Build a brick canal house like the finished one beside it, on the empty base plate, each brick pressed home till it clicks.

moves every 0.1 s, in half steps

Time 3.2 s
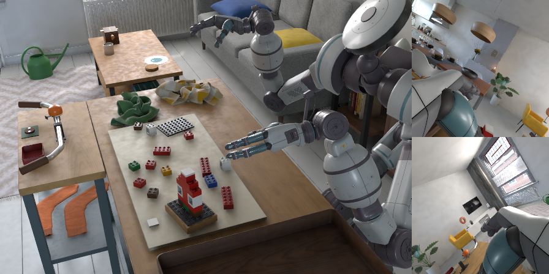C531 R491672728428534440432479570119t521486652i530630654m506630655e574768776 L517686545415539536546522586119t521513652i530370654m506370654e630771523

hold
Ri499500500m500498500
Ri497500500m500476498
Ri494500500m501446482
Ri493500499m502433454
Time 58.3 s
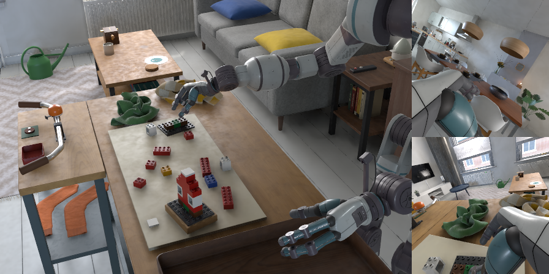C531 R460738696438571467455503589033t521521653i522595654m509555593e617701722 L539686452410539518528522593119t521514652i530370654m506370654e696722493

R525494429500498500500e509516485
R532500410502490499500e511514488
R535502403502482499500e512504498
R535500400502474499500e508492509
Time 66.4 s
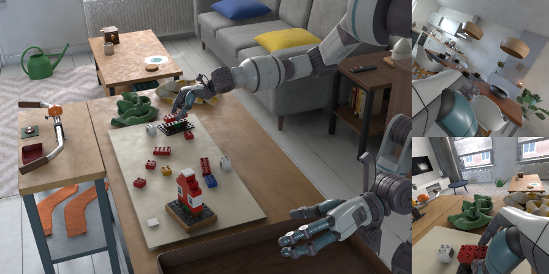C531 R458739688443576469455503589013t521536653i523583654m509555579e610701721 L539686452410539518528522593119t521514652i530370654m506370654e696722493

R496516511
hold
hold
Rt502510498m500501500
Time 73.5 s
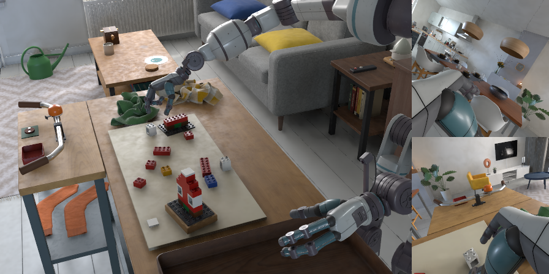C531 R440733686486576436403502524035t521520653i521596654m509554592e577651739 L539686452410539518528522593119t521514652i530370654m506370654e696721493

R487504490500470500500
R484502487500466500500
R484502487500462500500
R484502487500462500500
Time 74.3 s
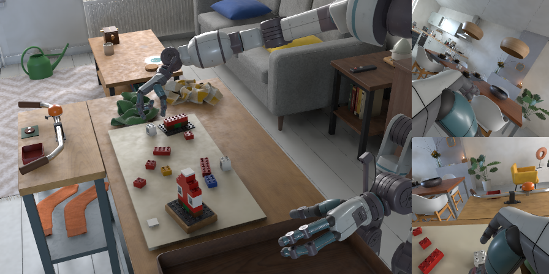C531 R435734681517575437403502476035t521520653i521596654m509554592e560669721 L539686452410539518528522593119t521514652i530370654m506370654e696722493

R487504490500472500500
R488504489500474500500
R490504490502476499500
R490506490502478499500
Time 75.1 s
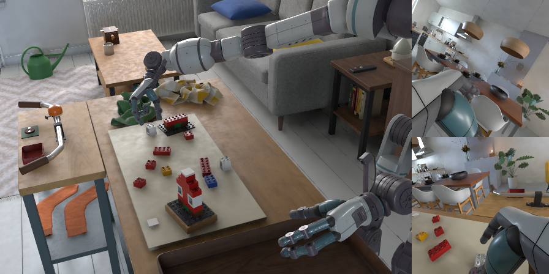C531 R432737678533575443413502451035t521520653i521596654m509554592e540670700 L539686452410539518528522593119t521514652i530370654m506370654e696722493

R498500501
hold
hold
R499514498t500505500i500498500
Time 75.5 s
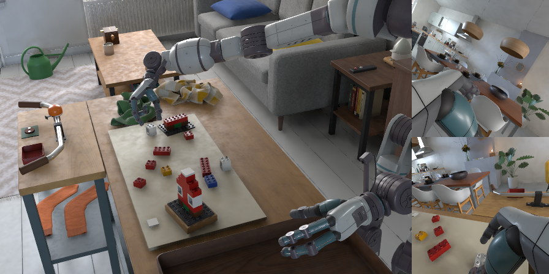C531 R431737678533575443413502451035t521520653i521596654m509554592e540670700 L539686452410539518528522593119t521514652i530370654m506370654e696722493

R500526497t500508500i500495501
R500532497
R502528499t500505500i500495500
R500518500503498500500t500504500i501494500
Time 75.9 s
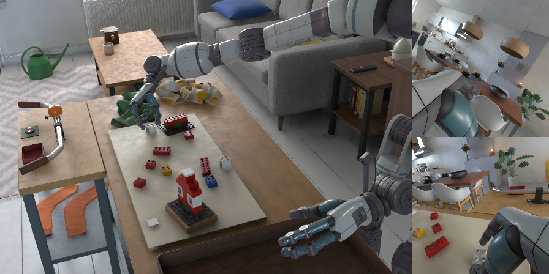C531 R431742678533575443413502451026t521527654i522592655m509554592e538671696 L539686452410539518528522593119t521514652i530370654m506370654e696722493

R500512500t500504500i501493500
Rt500504500i501494500
R500502500500500500500t500505500i501493500
R500500500t500505500i501493500
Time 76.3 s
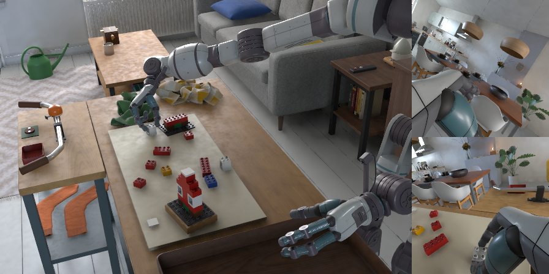C531 R431744678533576444413502451017t521532654i523584655m509554592e536671694 L539686452410539518528522593119t521514652i530370654m506370654e696722493

Rt500505500
Rt500502499i500497499
Rt501507498i501493498m500500498
Rt501511497i501489497m500499496
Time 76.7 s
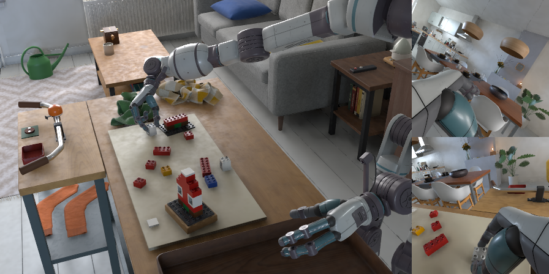C531 R431744678533576444413502451014t521533653i523581655m509555592e536671694 L539686452410539518528522593119t521514652i530370654m506370654e696722493

Rt501512497i502488497
Rt501513497i502487497m500500496
Rm500500496
Rm500500496
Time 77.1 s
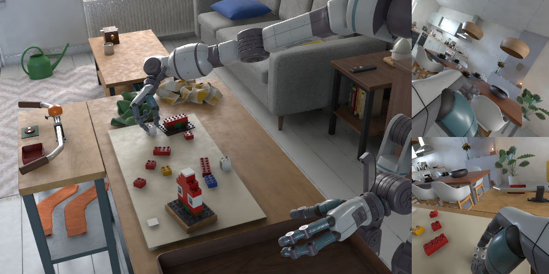C531 R431744678533576444413502451013t522534653i523581655m509554587e536671694 L539686452410539518528522593119t521514652i530370654m506370654e696722493

Rm500500496
hold
R501494502500502500500m500500496
R501482502
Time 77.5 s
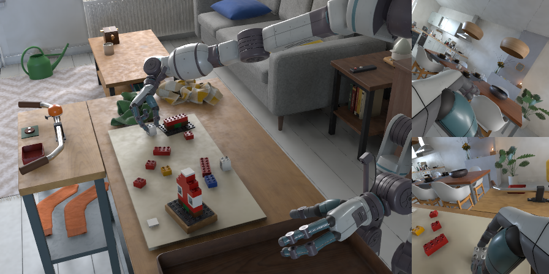C531 R431744677533576444413502451013t521534653i523581655m509554583e537671695 L539686452410539518528522593119t521514652i530370654m506370654e696722493

R500476503500506500500m500501497
R500478503500514500500
R504486502500520500500
R504486502500524500500m500501499
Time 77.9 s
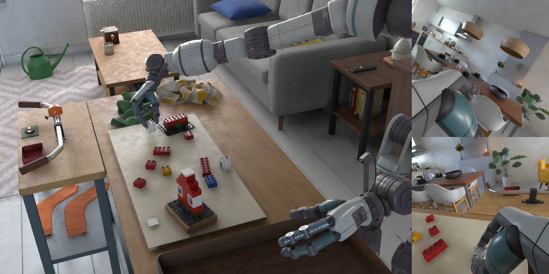C531 R432740678529576442409503458013t521534653i523581655m509555580e545672705 L539686452410539518528522593119t521514652i530370654m506370654e696722493

R504484502498528501500e565514561
R505482503498532501500e569520557
R509484505498536501500e576518559
R509480505500538500500e573502562
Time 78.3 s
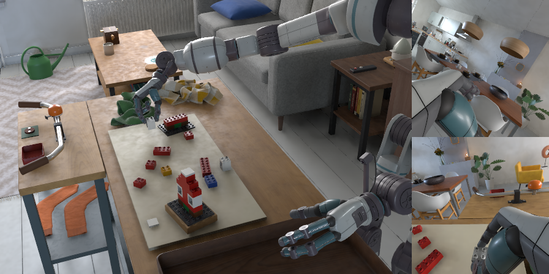C531 R432736678516576437402502478014t521534653i523581655m509556579e559674717 L539686452410539518528522593119t521514652i530370654m506370654e696722493

R512480506500538500500e567488561
R512478506500538500500e561474559
R515480506500540503500e556460560
R517484505498540501500e548454553
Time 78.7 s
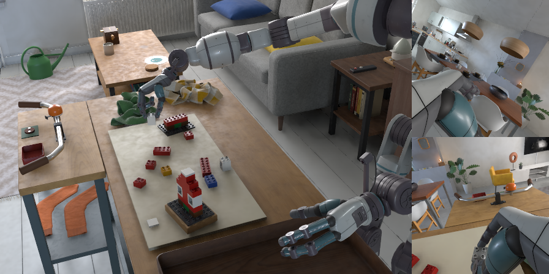C531 R434732679498576435400502505014t521534653i523581655m509556579e572669729 L539686452410539518528522593119t521514652i530370654m506370654e696722493

R518486503500538500500e544458544
R519488505500538500500e540474534
R521490504500538500500e544500523
R523490502498536501500e552532510
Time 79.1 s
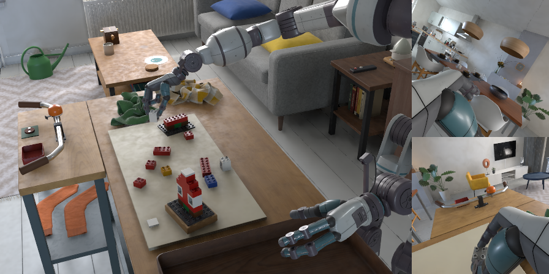C531 R437730680481576438405502531014t521534653i523581655m509556579e581664736 L539686452410539518528522593119t521514652i530370654m506370654e696722493

R524492504500538500500e561574489
R523496507500540500500e563598473
R523496507500540500500
R522500505500540500500
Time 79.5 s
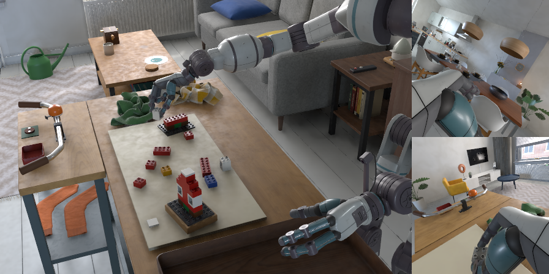C531 R441728681467576444415502552014t521534653i523581655m509556579e593680732 L539686452410539518528522593119t521514652i530370654m506370654e696721493

R522500505500540500500
R523502502500538500500
R523502502502538499500
R523504502502538499500e514560450
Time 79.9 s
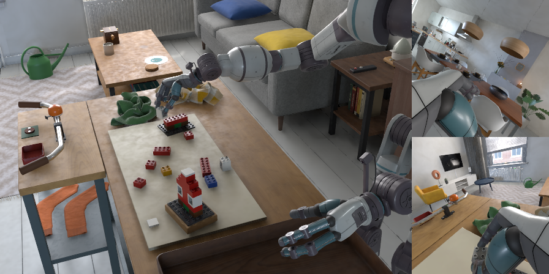C531 R445727682453575454432502573014t521534653i523581655m509556579e600697722 L539686452410539518528522593119t521514652i530370654m506370654e696722493

R520504502502536499500e509552454
R520506502502532499500e507544458
R517506502500526497500e504536463
R517510502499520498500e506524472
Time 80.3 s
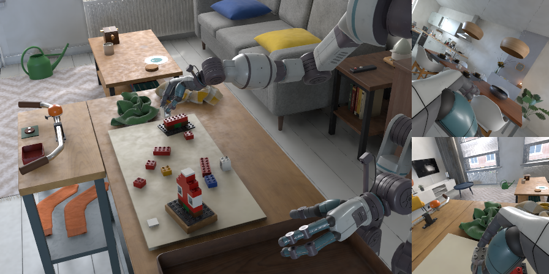C531 R449727684443575468453502588014t521534653i523581655m509556579e602706713 L539686452410539518528522593119t521514652i530370654m506370654e696722493

R514518504
R510516502502504499500
hold
R500504500
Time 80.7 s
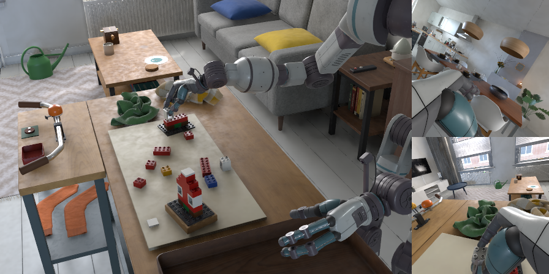C531 R451730684442576471458502591014t521534653i523581655m509556579e603708711 L539686452410539518528522593119t521514652i530370654m506370654e696722493

hold
hold
R498502501
R498504501501500502500
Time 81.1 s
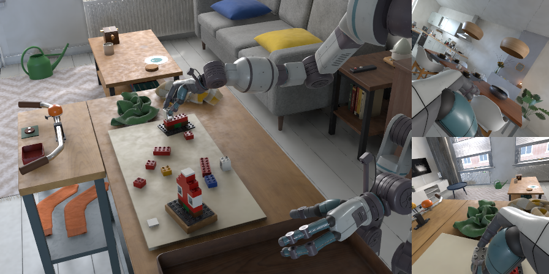C531 R451730684442576471458502591014t521534653i523581655m509556579e603708711 L539686452410539518528522593119t521514652i530370654m506370654e696722493

R497506500
R499508498
R500506500
R500508500t502512497
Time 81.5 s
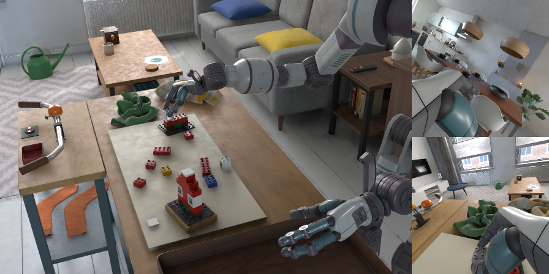C531 R451732684441576472458501591014t521534653i523581655m509556579e603708711 L539686452410539518528522593119t521514652i530370654m506370654e696722493

R500508500
R500508500
R500508500
hold
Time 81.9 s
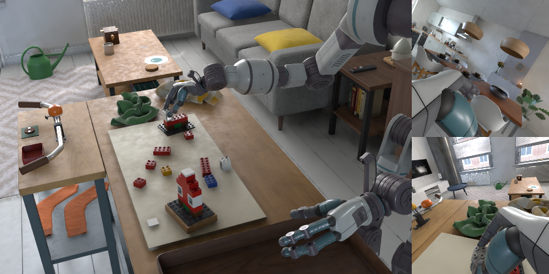C531 R451732685441576472457501591014t523534653i524581655m509556579e603709710 L539686452410539518528522593119t521514652i530370654m506370654e696721493

hold
R500506500t500506499i500494499
R500504500500500500500t499500500i500499500
R500502500t500499500i500501500
R500500500t500499500
R500488500t500499500i500501500
R498472501t500499500
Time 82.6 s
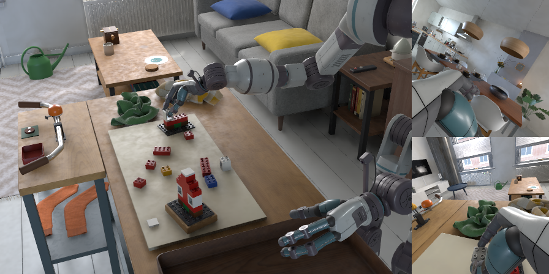C531 R451731685441576472457501590017t523532653i523583655m509556579e604709710 L539686452410539518528522593119t521514652i530370654m506370654e696722493

R496462508t500495500i499505500m500500501e490486516
R493466516t500494500i499507499m500499506e489482519
R489478527t499496500m500498509e491482518
R484488534497500500500m500498509e492486512
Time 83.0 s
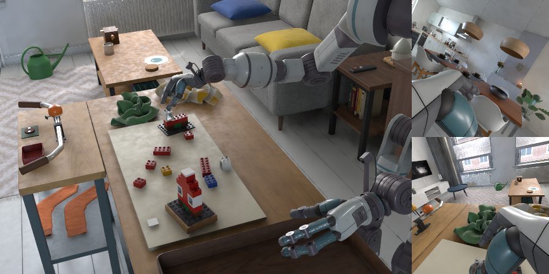C531 R449725688441575471457501590024t522527653i522589654m509554586e602706713 L539686452410539518528522593119t521514652i530370654m506370654e696722493

R487506531m500500507
R492516519m500500505
R497518505i500499500
R500520503
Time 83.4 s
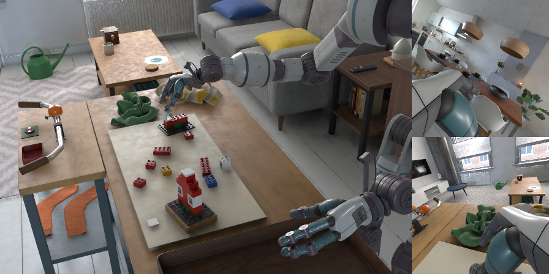C531 R447728692441575471457502590024t522527653i522590654m509554592e601705714 L539686452410539518528522593119t521514652i530370654m506370654e696722493

R504526502
R507532505
R509538505t496500500
R509542508t492500499m500501501e514506499
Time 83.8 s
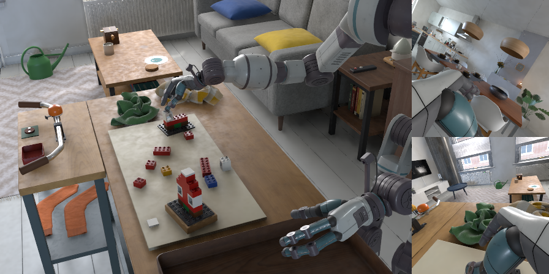C531 R449730692441574470457503590024t531527653i523589654m509554592e603707713 L540686452410539518528522593119t521514652i530370654m506370654e696722493

R509538508t488500499
R505532509t486500500
R494510502t485499500
R485490494t483500500
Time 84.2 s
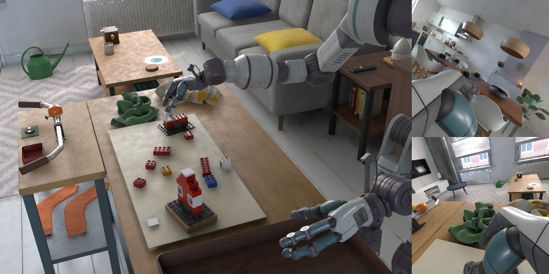C531 R449730693441574469457504590026t531526653i523589654m509555593e605706714 L540687452410539518528522593119t521514652i530370654m506370654e696722493

R478474489t481500500e470490501
R480468488t481501499e471486505
R488474492t487502499
Rt502501500
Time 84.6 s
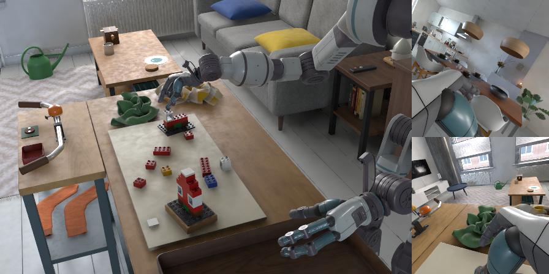C531 R446726691441575471458502591024t510527652i523589654m509555593e600705714 L539686452410539518528522593119t521514652i530370654m506370654e696722493

R500498500t509500501
Rt510500501
hold
hold
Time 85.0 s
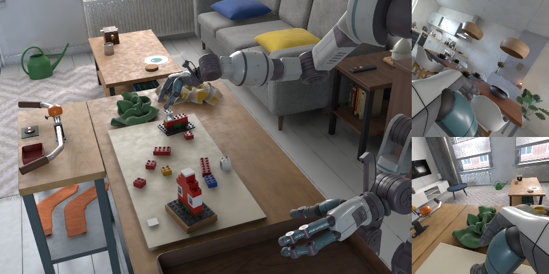C531 R446725691441575471458502591025t520527653i523589654m509555593e600704714 L539686452410539518528522593119t521514652i530370654m506370654e696722493

R503488497t501498500i499502500
R511478491t501494500i499506500
R527480476498502504500t501493500i499507500
R544496459496506508500e538528480
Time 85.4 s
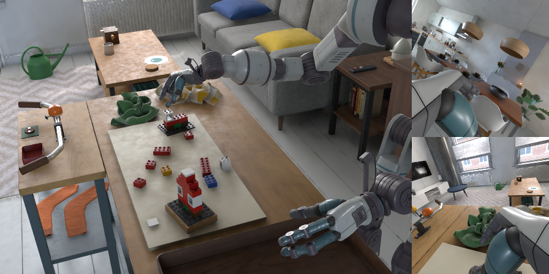C531 R448722689440575471458502591032t521522653i522594654m509555593e601705714 L539686452410539518528522593119t521514652i530370654m506370654e696722493

R561514445494510512500e558546463
R571522435493510513500t500499500e571556448
R577534430491512515500e581564435
R574534430493512516500e583560428
